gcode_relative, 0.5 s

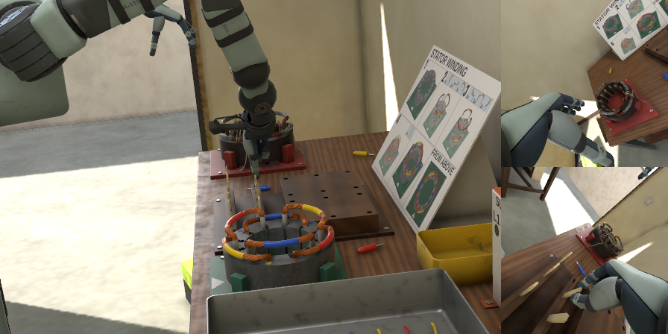R 463 -121 85, -2 0 -100, 32 95 -1, 2, tips 13 28 105, 13 50 106, 6 36 62, -8 34 55. L 424 235 298, 1 0 -100, -100 0 -1, 81, tips 13 10 103, 18 -89 104, 3 -89 105, -11 -90 102. Base. Camera -48 -1507 574, 32 89 -31, 92 -37 -10

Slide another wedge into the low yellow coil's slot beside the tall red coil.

T1 G91 G1 X0.3 Y0.1 Z7.8 A0.0 B0.0 C0.0 S0.0
T1 M100 (thumb) 0.1 0.2 -0.8
T1 M100 (index) 0.4 -1.9 -0.6
T1 M100 (middle) 0.0 0.1 -1.0
T1 M100 (ring) 0.0 0.0 -1.1
